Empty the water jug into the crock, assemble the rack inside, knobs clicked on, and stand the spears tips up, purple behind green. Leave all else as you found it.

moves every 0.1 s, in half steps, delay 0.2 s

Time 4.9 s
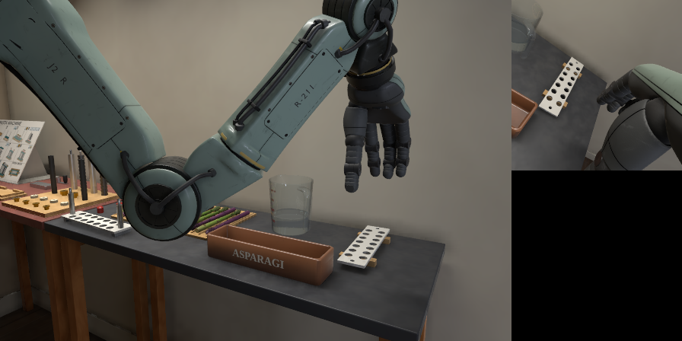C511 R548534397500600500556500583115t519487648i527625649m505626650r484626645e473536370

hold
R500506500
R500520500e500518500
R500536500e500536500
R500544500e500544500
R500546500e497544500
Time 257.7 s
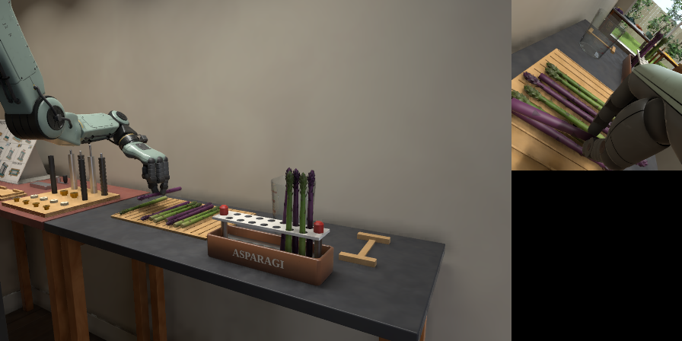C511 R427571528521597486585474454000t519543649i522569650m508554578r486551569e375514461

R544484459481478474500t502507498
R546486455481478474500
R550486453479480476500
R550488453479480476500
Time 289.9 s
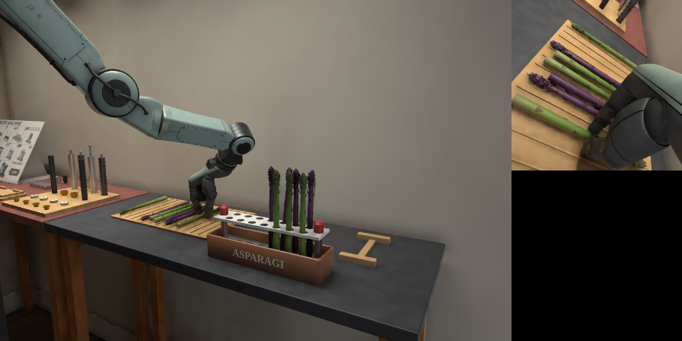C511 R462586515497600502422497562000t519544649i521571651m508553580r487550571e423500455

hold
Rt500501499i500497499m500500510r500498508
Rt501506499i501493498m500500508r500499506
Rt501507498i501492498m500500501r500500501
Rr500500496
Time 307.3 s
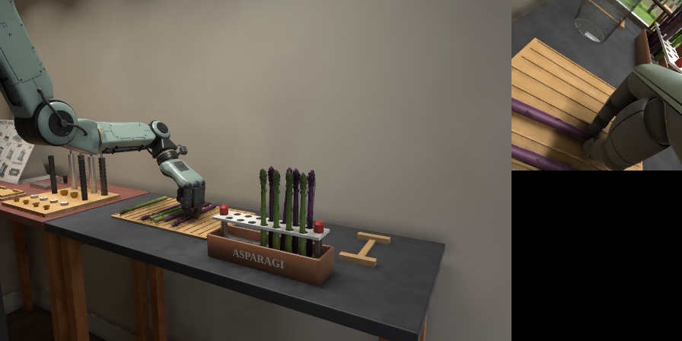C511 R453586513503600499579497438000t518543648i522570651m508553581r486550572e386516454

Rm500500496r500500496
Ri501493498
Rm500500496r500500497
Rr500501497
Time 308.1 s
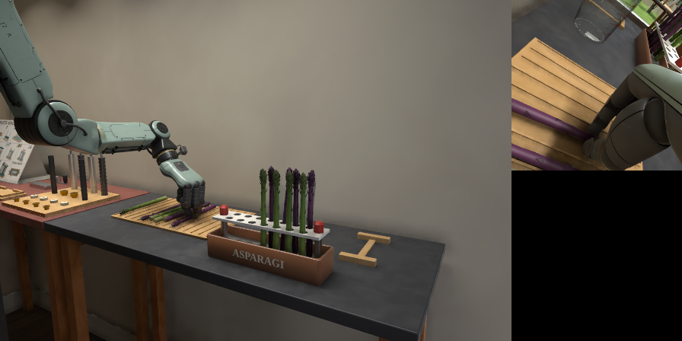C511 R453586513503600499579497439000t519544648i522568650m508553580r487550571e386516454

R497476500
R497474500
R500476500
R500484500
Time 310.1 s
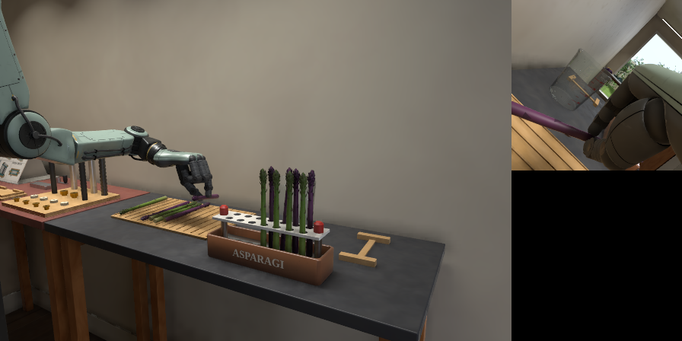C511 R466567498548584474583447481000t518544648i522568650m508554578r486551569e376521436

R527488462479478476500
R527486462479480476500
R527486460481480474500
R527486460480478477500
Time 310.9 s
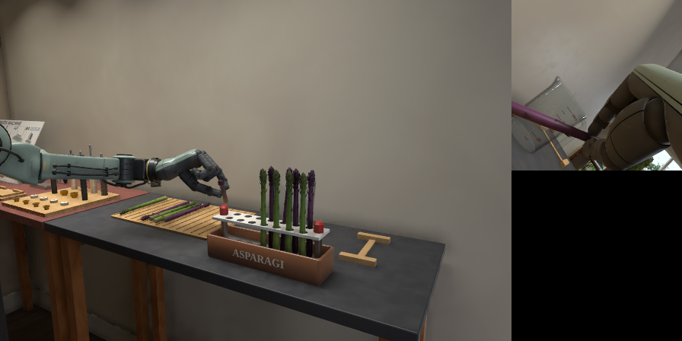C511 R480559481580553473559424526000t518544648i522568650m508554578r486551569e367523418

R522482463480480480500
R519482466480482480500
R520482470481484482500
R520482473482486486500
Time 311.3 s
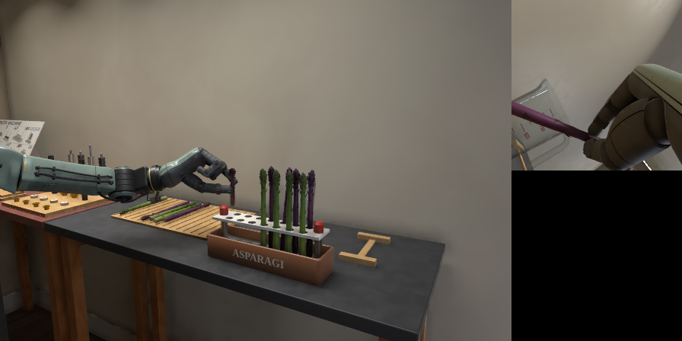C511 R485554473591535479541422546000t518544648i522568650m508554578r486551569e362523413

R515482474482488486500
R514482475483488488500
R513482478483488488500
R514482479483488488500
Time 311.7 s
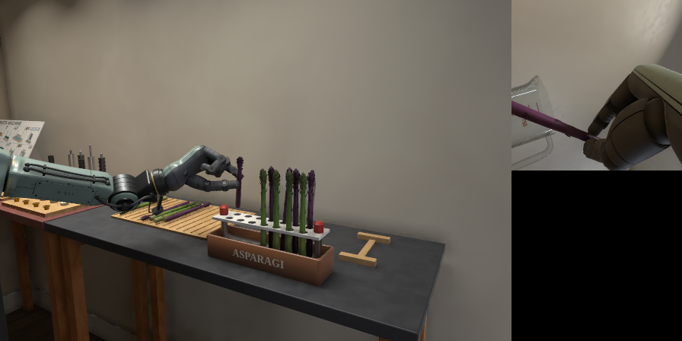C511 R489550467596522485527426561000t518544648i522568650m508554578r486551569e358522414

R513482480484490489500
R513480480484490489500
R513480480483490490500
R513480478481488492500
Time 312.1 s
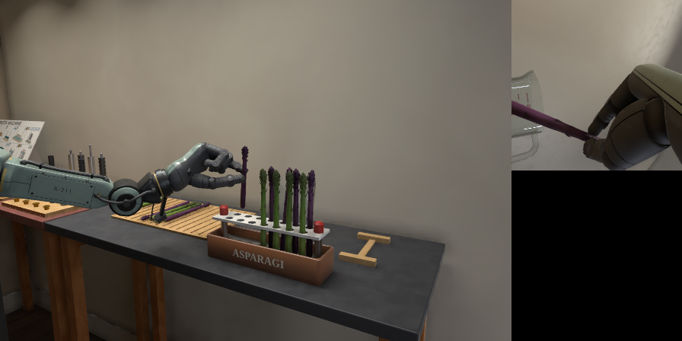C511 R493545463599513491516432572000t518544648i522568650m508554578r486551569e357522416

R513480478481488492500
R513482478481488492500
R513480478481488492500
R515478476480488493500
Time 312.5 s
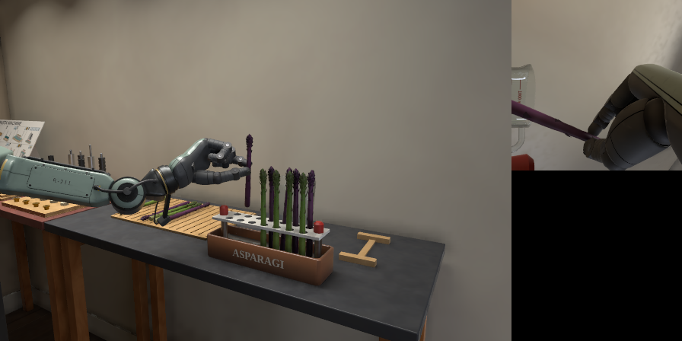C511 R495541459600505498504442582000t518544648i522568650m508554578r486551569e358522418

R514480475477486492500
R514482469474482492500
R515484466471480494500
R513490468469482496500
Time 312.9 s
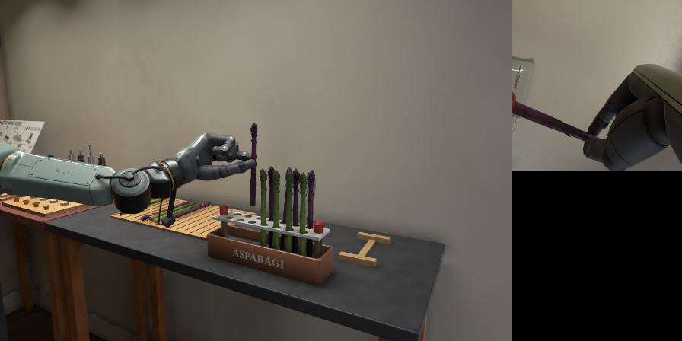C511 R498536453600499509492457590000t518544648i522568650m508554578r486551569e362523420

R510498473472484496500
R507504480478484497500
R506506485482488499500
R503506490487492500500
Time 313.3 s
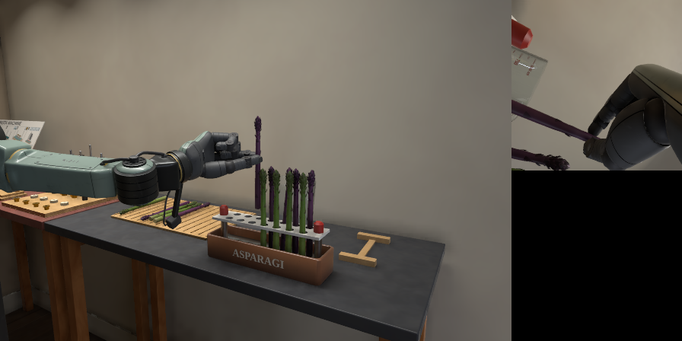C511 R501535447597499523478478595000t518544648i522568650m508554578r486551569e370523419

R501504494492496499500
hold
hold
hold
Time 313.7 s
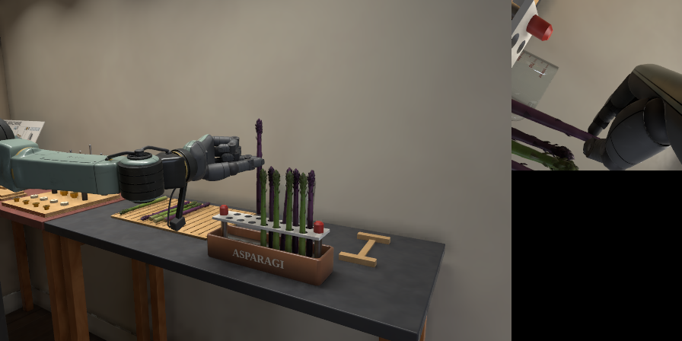C511 R501536446596500528472486595000t518544648i522568650m508554578r486551569e372523419

hold
R500500500503500500500
R501500502506500501500
R501500502507500502500
R500502500507500502500
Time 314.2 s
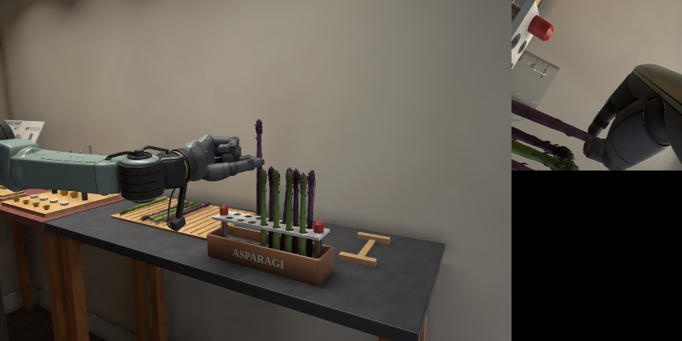C511 R501536446596500528473485595000t518544648i522568650m508554578r486551569e372523419

R500508500
R500516500502500499500
R500518500
R500514500
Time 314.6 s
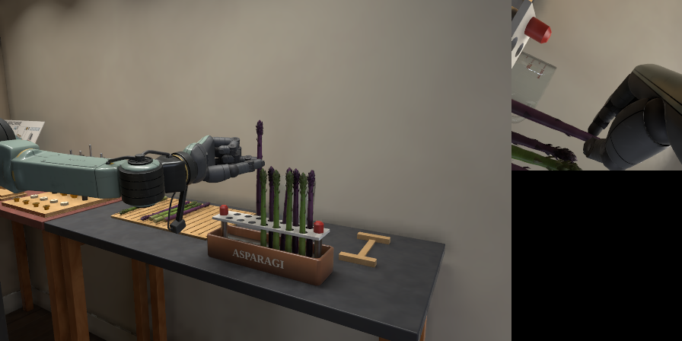C511 R501537446596500528473481594000t518544648i522568650m508554578r486551569e373523419

R500508500
R500502500
hold
hold
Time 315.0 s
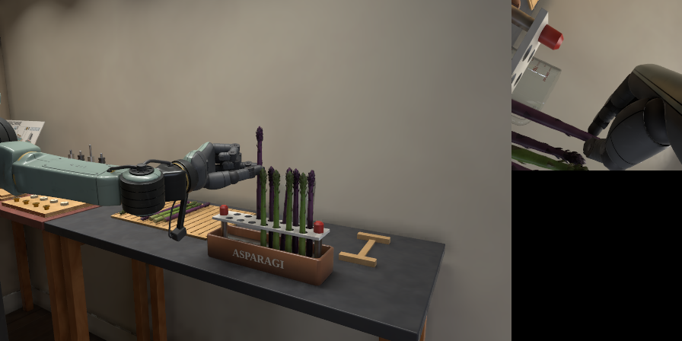C511 R501540446596500528473481594000t518544648i522568650m508554578r486551569e373523418

R500514500
R500530500
R500544500
R500554500
R500554500
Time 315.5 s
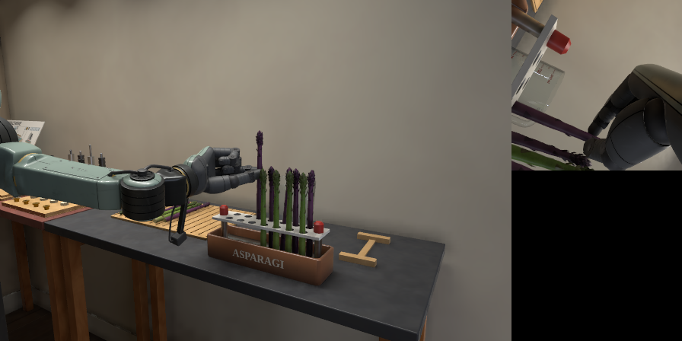C511 R501544446596499528473481594000t518544648i522568650m508554578r486551569e375523418

R500546500
R500538500
R498532501
R498526501
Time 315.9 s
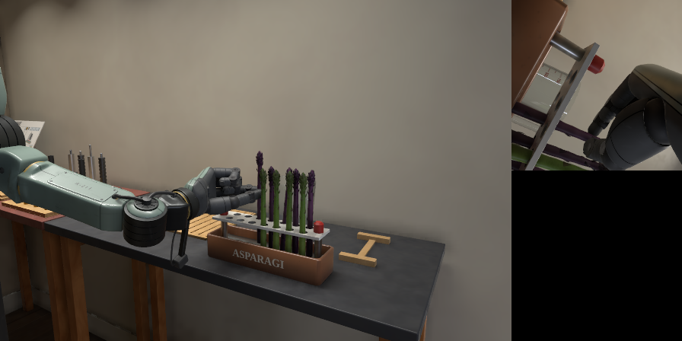C511 R501555446596499528472481594000t518544648i522568650m508554578r486551569e379523417

R500520500
hold
hold
hold
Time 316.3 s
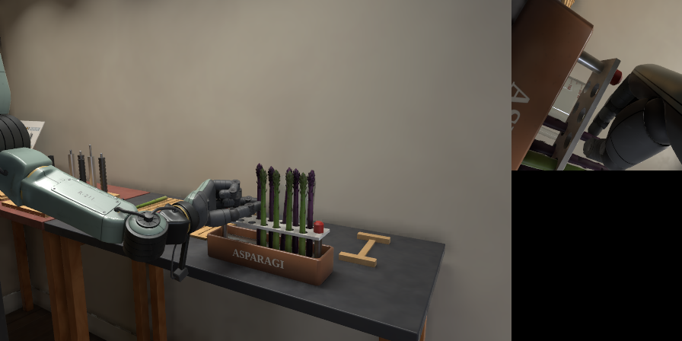C511 R501561446596499528473481594000t518544648i522568650m508554578r486551569e381522417

Rt501503499i501497499
Rt501500500i500499500
Rt500499500i500501500
R500502500
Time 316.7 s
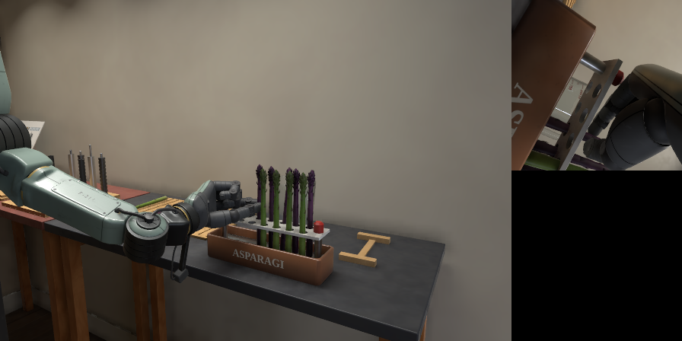C511 R501561446596500528473481594000t518543648i522569650m508554578r486551569e381522417

Rt500499500i500501500
Rt500499500i500501500
Rt500495500i499505500m500500501r500500501
Ri499506500m500500502r500499505
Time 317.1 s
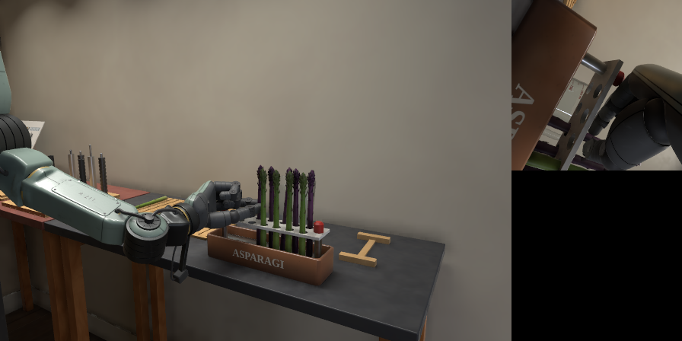C511 R501561446596500528473481594001t518542648i522570650m508554578r486551569e381522417

Rt501496500m500497505r500499506
Rm500498506r500499506
Rm500500503r500499505
Rm500500503r500499504
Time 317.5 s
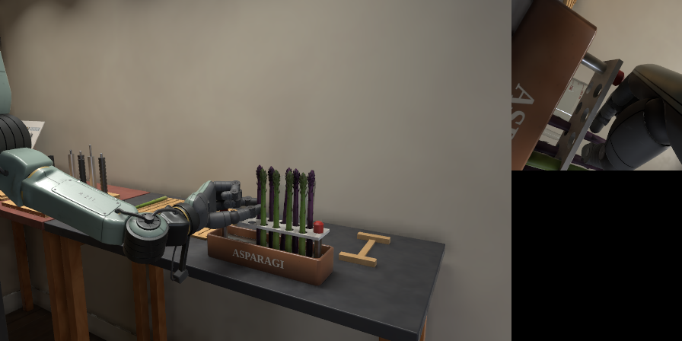C511 R501561446596500528473481594007t519537649i521576650m508552582r487549575e381522417

R490500497m500500503
R472500493m500500503
R460496490498498501500t500503500i500496499m500501504
R459492488498498504500m500501502
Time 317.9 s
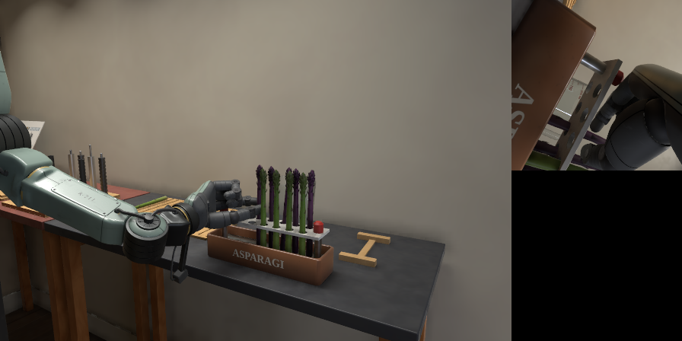C511 R500561445596500528473481594008t519537648i521576651m508552587r487548579e378523417

R465482496494496509500t501506499i501493498m500501498r500500497
R474472512488490517500t500501500i500499500m500500501r500500501
R480466530484486525500t500501500i500500501m500500501r500500501
R478470544482486526500t500504499i500497499m500500498r500501498
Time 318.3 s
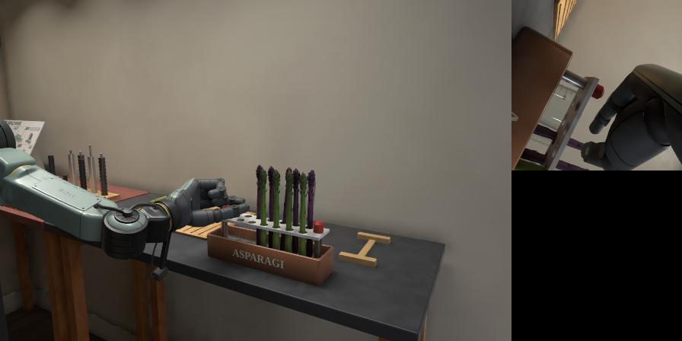C511 R491558444595506531471483594001t520541648i522570649m508553587r487548578e369523419

R474480555480484527500t500499500i500501500m500500501r500500501
R471488562480484527500r500500501
R469494566480484527500
R468500571480482527500t500499501i500501501
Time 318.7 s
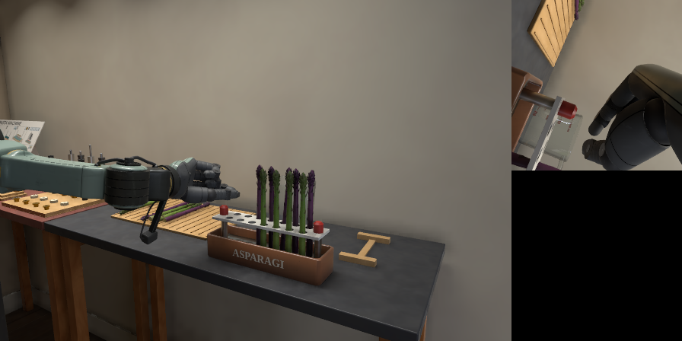C511 R486554455587530538463490592001t520542648i521571649m508552589r487548579e365523420

R468504574482482529500
R468508574482482529500
R466510575480482527500
R466512575480482527500
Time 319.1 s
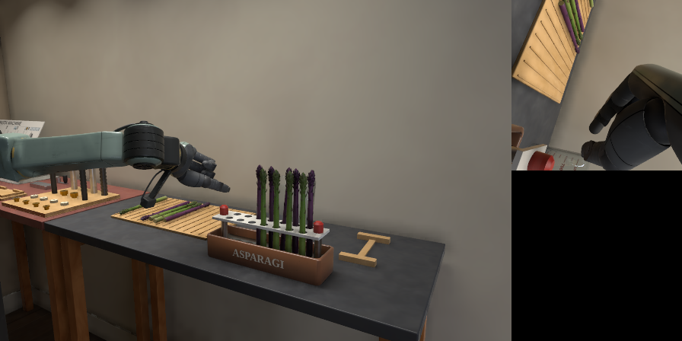C511 R478555471574554541454495589003t519540649i521573650m508552590r487549580e368523419

R465514576480482527500
R466514578480482527500
R465514576480482527500
R465516576479484528500
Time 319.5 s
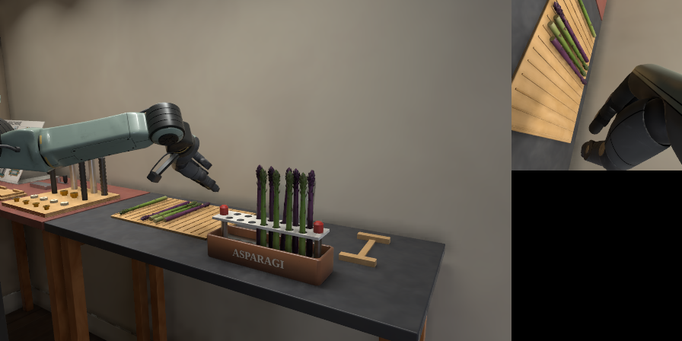C511 R470559488556573539444499583003t519540649i521573651m508552590r487549580e377523422

R466516575479484528500
R465516574479484528500
R465518571479484528500
R469522568478484527500
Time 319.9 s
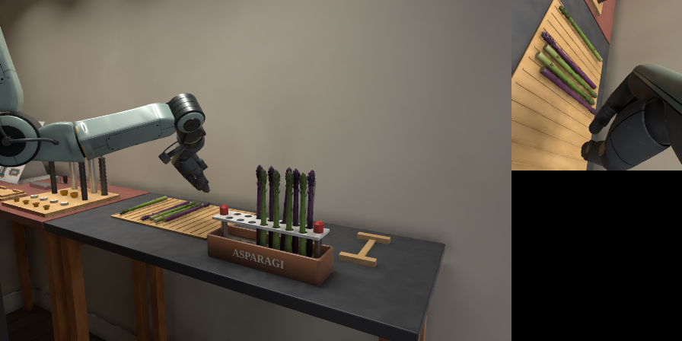C511 R461563504535589530435500576003t519540649i521573651m508552590r487549580e390520430

R469524566478484527500
R472526559479486526500
R474526549480488523500
R480526537481488522500
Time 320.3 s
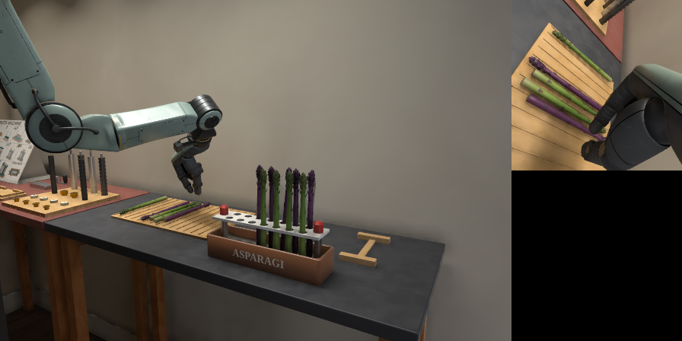C511 R453569518513598516426499567003t519540649i521573651m508552590r487549580e403514444

R486524525485490516500
R492518516490494510500
R496510508495498506500
hold
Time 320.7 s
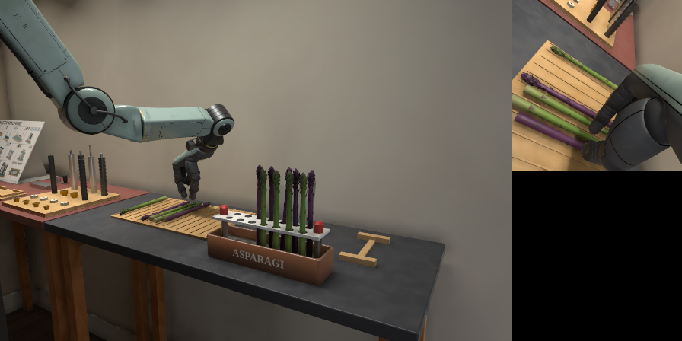C511 R448575525499600503421497562003t519540649i521573651m508552590r487549580e411507455

hold
R499500498
hold
R504504505
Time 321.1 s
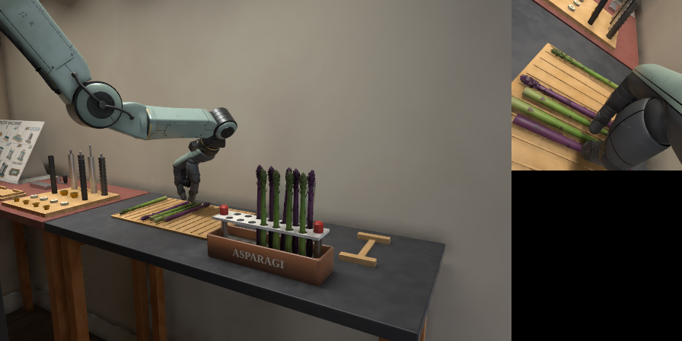C511 R448576525497600502421496561003t519540649i521573651m508552590r487549580e412506456

R510512510
R512518513
R512522513
R511522514502500499500
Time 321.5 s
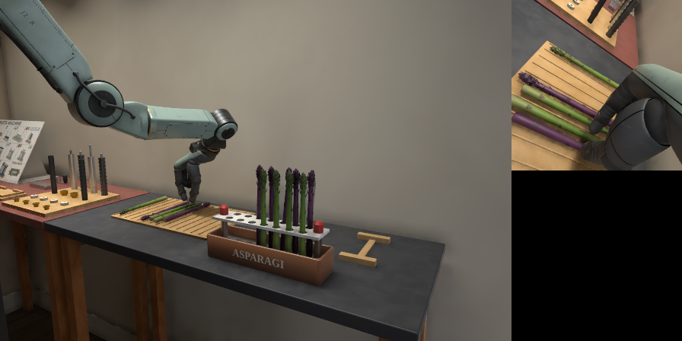C511 R449578527496600502421496561003t519540649i521573651m508552590r487549580e415504458

R507522510
R504518505
R501514502
R498512501
